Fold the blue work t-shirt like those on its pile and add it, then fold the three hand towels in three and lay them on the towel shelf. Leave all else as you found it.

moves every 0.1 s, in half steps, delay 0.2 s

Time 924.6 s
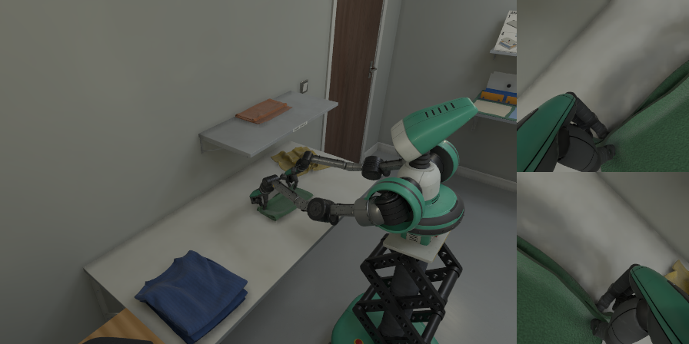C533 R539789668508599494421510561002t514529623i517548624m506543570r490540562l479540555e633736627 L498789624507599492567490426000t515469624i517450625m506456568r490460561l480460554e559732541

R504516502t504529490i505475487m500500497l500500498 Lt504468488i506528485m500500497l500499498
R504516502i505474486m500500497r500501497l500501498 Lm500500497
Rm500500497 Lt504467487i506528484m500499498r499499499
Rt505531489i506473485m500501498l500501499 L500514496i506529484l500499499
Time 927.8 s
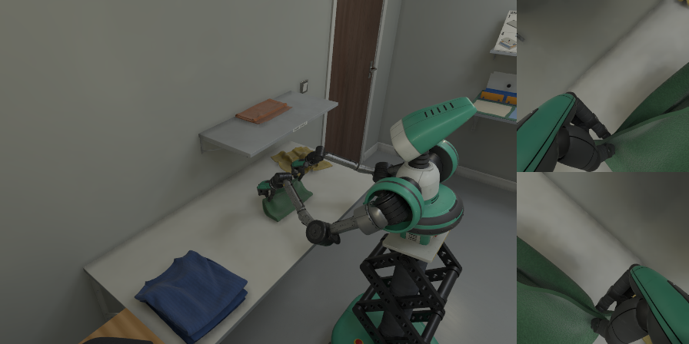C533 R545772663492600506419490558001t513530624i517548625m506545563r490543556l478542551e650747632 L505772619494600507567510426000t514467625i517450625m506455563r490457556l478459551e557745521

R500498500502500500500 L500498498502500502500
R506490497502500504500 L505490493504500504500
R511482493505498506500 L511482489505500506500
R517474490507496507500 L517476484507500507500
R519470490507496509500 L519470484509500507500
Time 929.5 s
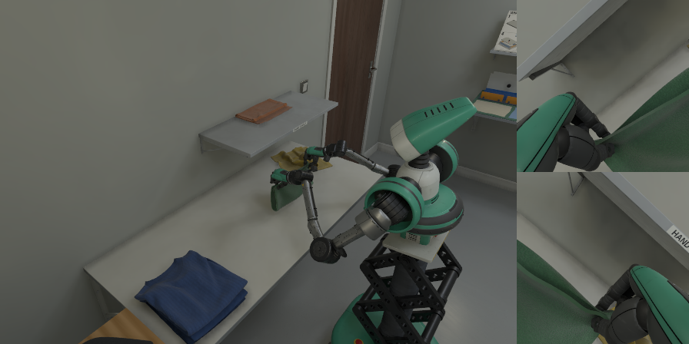C533 R557743655463590523424456548000t513531624i517549625m506545563r490543556l478542551e668753635 L518743609470590532561544434000t514466625i517449626m506455563r490457556l478459551e558751502

R513432493509498515500e507490513 L511432491513502513500
R510430495509500515500 L507430493513502513500
R508428497509500515500 L506428495513500511500
R506428499507500513500t505529489 L506428497511500511500
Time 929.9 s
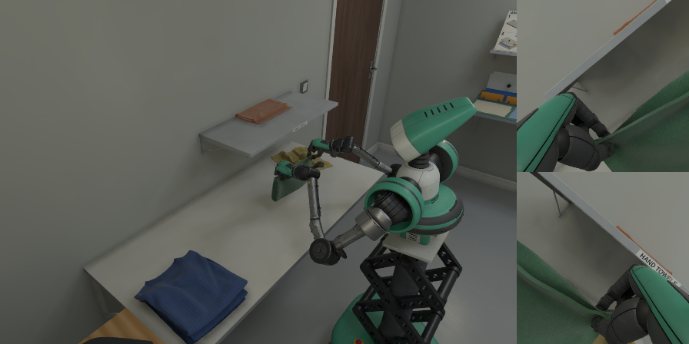C533 R560730654454584529429445544000t513532624i517549625m506545563r490543556l478542551e670752636 L521730607463584540556554438000t514466624i517449626m506455563r490457556l478459551e558750500

R506426499507500511500 L504426498511500511500
R506426499507500511500 L504426498511500511500
R504426500509500513500 L504426498511500509500
R504428500509498513500 L504428498511500509500
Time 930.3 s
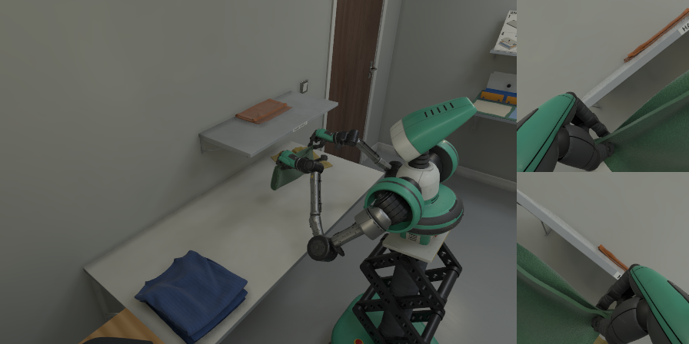C533 R561715653446577534435436541000t513532624i517549625m506545563r490543556l478542551e667749638 L521715606457577547551564443000t514466624i517448626m506455563r490457556l478459551e556747503

R504428500507498513500 L502428500511500511500
R502430500507500513500 L502430500511500511500e483476516
R502432502507500511500 L500432500509500509500
R500434502505500510500 L498434500509500507500
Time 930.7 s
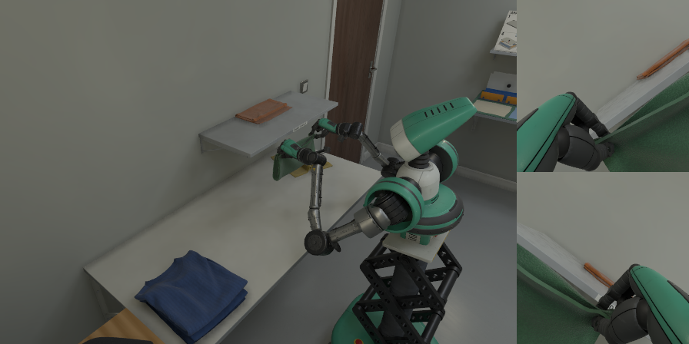C533 R561700653439570538440428537000t513532624i517549625m506545563r490543556l478542551e663745640 L522700606452570553547572448000t514465624i517448626m506455563r490457556l478459551e553744507

R498434502505500508500e477466514 L498436502508500505500
R496436504505500508500 L496436504507500505500
R497438506505500508500 L494438505507500505500
R495442507505500508500 L493442507507500505500
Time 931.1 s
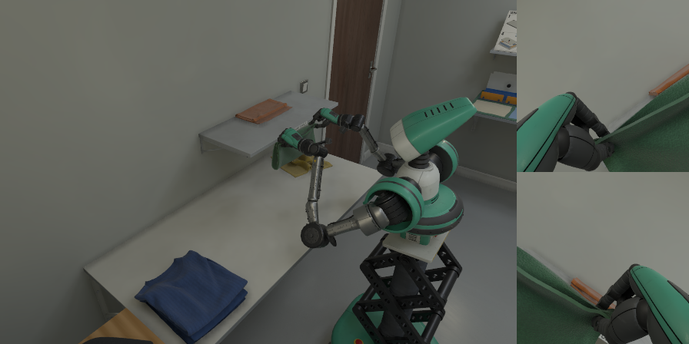C533 R561686654435564540446423534000t513532624i517549625m506545563r490543556l478542551e658740642 L522686607448564557543577453000t514465624i517448626m506455563r490457556l478459551e550738511

R493446507505500508500 L493446507507500505500
R493448507505500506500 L493448507507500505500
R495452508505500506500 L493452507505500506500
R495454508505500506500 L495454507505500506500
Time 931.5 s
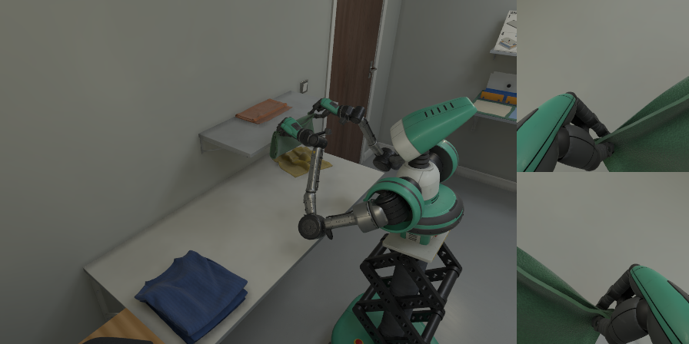C533 R559674655432559542450419531000t513533624i517549625m506545563r490543556l478542551e653733644 L520673608446560560540580456000t514465624i517448626m506455563r490457556l478459551e547732517

R495458507503500506500 L494458505505500506500
R494462505503500506500 L494462505505500506500
R494468505503500506500 L492468505504500504500
R494472505 L494472505504500504500
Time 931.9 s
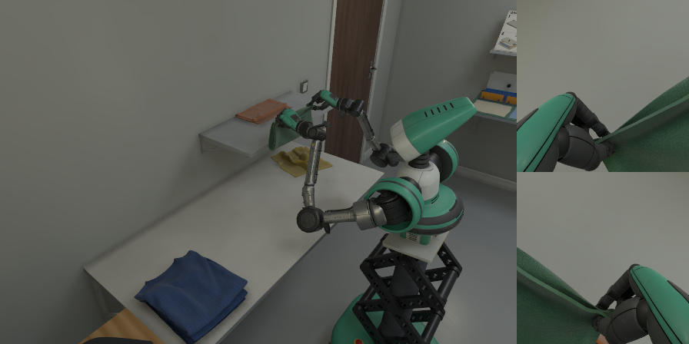C533 R558663657429555544453417529000t513533624i517550625m506545563r490543556l478542551e648727645 L519663610444555562537583459000t514465624i517448626m506455563r490457556l478459551e546726522

R498482504
L500494500
L500498498
hold
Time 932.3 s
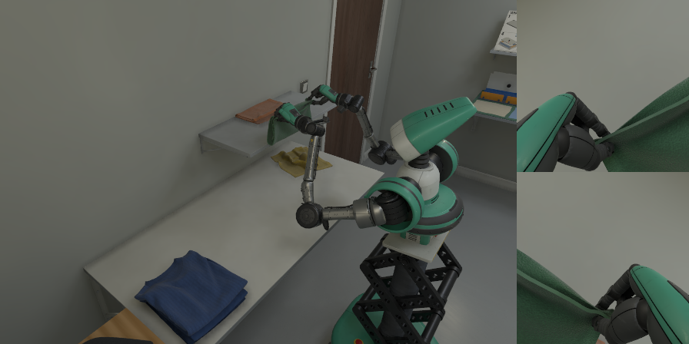C533 R557658658428554545455416529000t513533624i517550625m506545563r490543556l478542551e647725645 L518658611443553563535585460000t514465624i517448626m506455563r490457556l478459551e546724523

hold
hold
R498500502 L496500502
R492500505 L492500505
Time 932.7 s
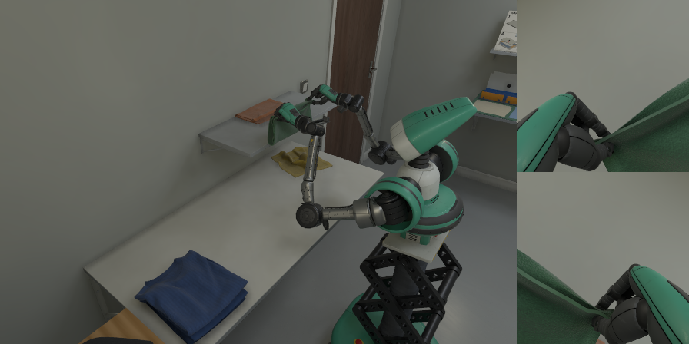C533 R557658658428554545455416529000t513533624i517550625m506545563r490543556l478542551e647725645 L518658611443553563535585461000t514465624i517448626m506455563r490457556l478459551e546724523

R487500509 L487500509
R483500514502500502500 L481500512
R477500516 L477500516
R474500518 L474500518
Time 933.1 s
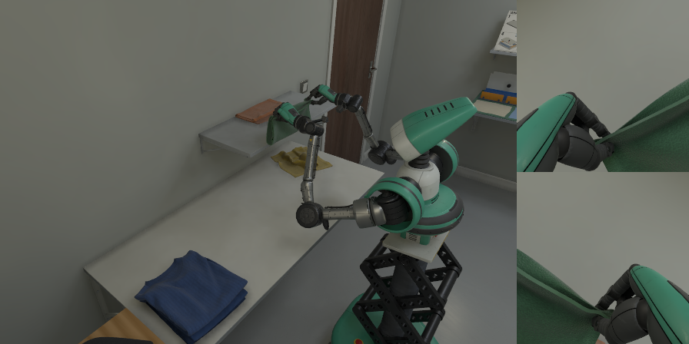C533 R555659659428554545455416529000t513533624i517550625m506545563r490543556l478542551e646725645 L516658612443553563535585461000t514465624i517448626m506455563r490457556l478459551e546724523

R468500523 L468502521
R464502525 L464502523502500502500
R462502527 L462502525
R460502528 L458500528
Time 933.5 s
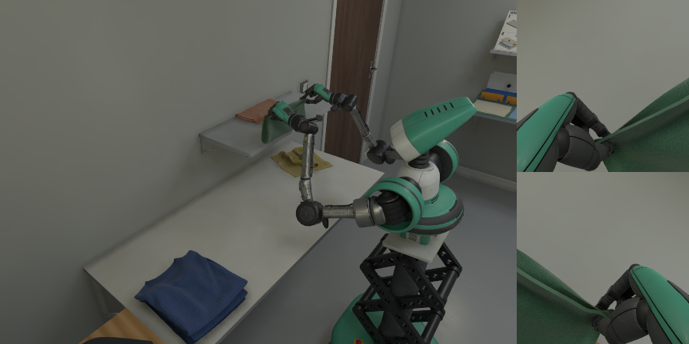C533 R550659663428553545455415528000t513533624i517550625m506545563r490543556l478542551e644723644 L510659616443553563536585460000t514465624i517448626m506455563r490457556l478459551e546722525

R458502530 L456500528
R457502532502498502500 L456502530e499482510
R455502532 L455502532502500502500
R455502532 L453502532
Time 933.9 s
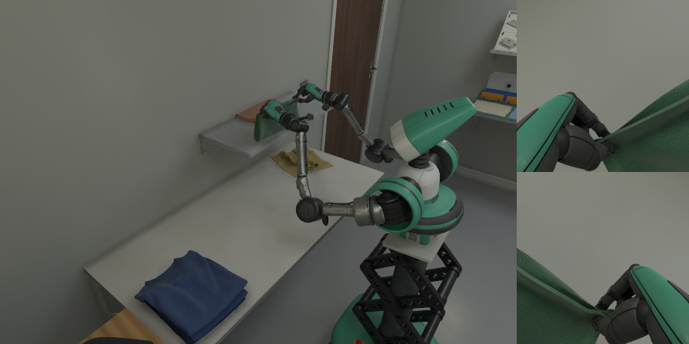C533 R541659669428553545455415528000t513533624i517550625m506545563r490543556l478542551e641721643 L502659622443553563535585461000t514465624i517448626m506455563r490457556l478459551e546720528

R455502532500500502500 L452500530
R455502532e481474494 L452500530502500502500
R455502532502500502500e488466499 L452500530
R455500532e490458501 L454502530
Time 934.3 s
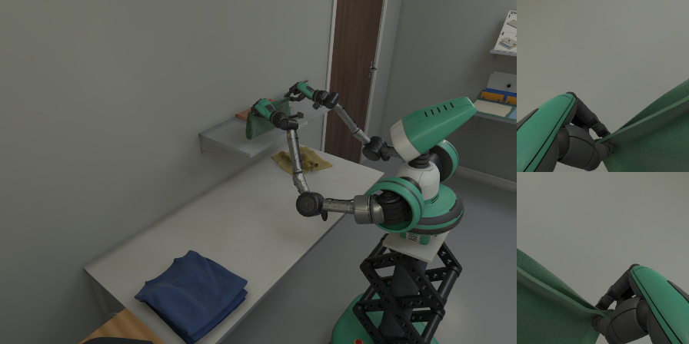C533 R531660675427552545455415527000t513533624i517550625m506545563r490543556l478542551e637716641 L492660629443552563535585461000t514465624i517448626m506455563r490457556l478459551e546716531

R457500532e485460493 L456500530
R460502530500500502500e481466488 L458502528502500502500
R462502527e478466484 L460500526
R464502525e478464482 L462500523
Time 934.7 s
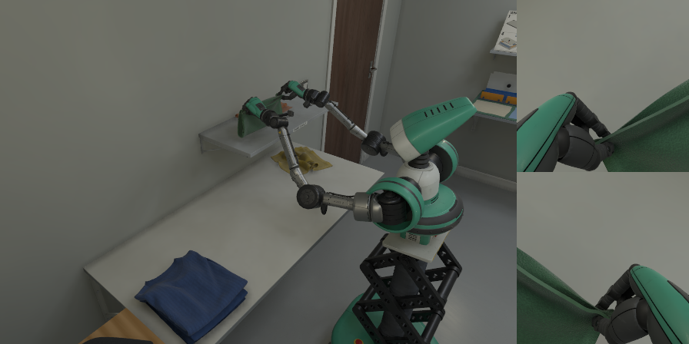C533 R522660682427552545456414527000t513533624i517550625m506545563r490543556l478542551e634708640 L483660635443552564534586462000t514465624i517448626m506455563r490457556l478459551e547710536

R468500523e480462480 L466500523
R472500521502500502500e480462480 L470500519
R475498516 L475498516
R479500514 L479498512502498502500
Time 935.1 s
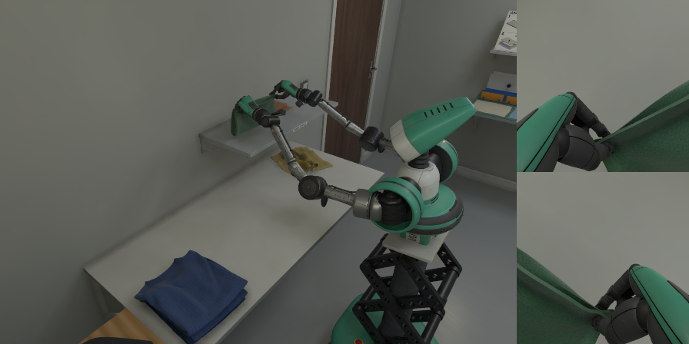C533 R514661688427551545456414527000t513533624i517550625m506545563r490543556l478542551e629701637 L475661641443551564534586462000t514465624i517448626m506455563r490457556l478459551e549702540

R485500511 L485498509
R491500507 L488500505
L494500503
hold
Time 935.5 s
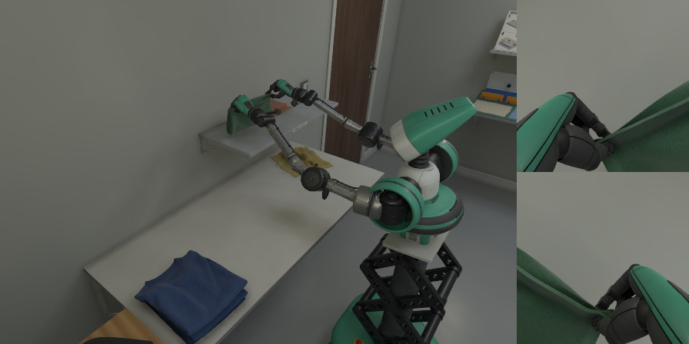C533 R509661691427550546457414526000t513533624i517550625m506545563r490543556l478542551e626693632 L470661644442550564534587463000t514465624i517448626m506455563r490457556l478459551e552696544

hold
hold
L500498498
hold
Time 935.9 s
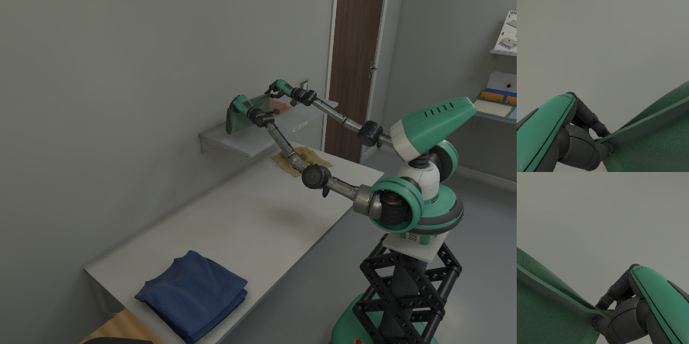C533 R509661691427550546457414526000t513533624i517550625m506545563r490543556l478542551e625692632 L469661645442550564534587463000t514465624i517448626m506455563r490457556l478459551e552694544

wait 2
R500506502 L500506500
R500512502 L500514500
R498518502 L498518500
R498518502498500500500 L498518500498500498500
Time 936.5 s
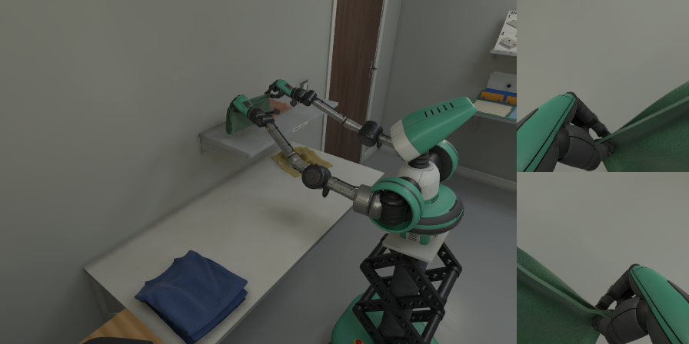C533 R508661691427550546457414526000t513533624i517550625m506545563r490543556l478542551e625692632 L469661645442550564534587463000t514465624i517448626m506455563r490457556l478459551e552694544

R500520500498500498500 L500520500
R502520500 L500520500
R504520500 L502520498
R506518497500500498500 L504518496498500498500
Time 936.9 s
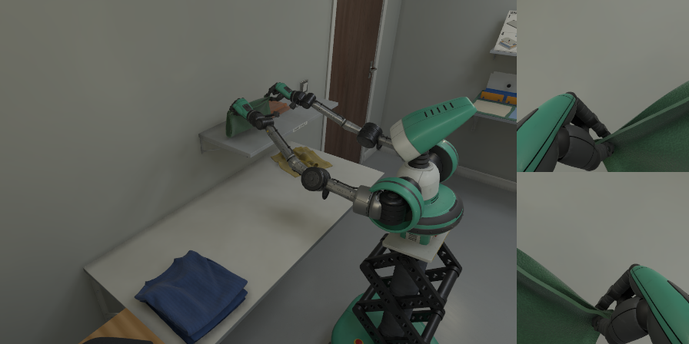C533 R508666692427551545457414527000t513533624i517550625m506545563r490543556l478542551e625695632 L469666645442551563534586462000t514465624i517448626m506455563r490457556l478459551e552697544

R511518493 L509518491
R517514488498500498500 L515516487
R519516486498500498500 L519518484498500498500
R519514486498500498500 L519516484
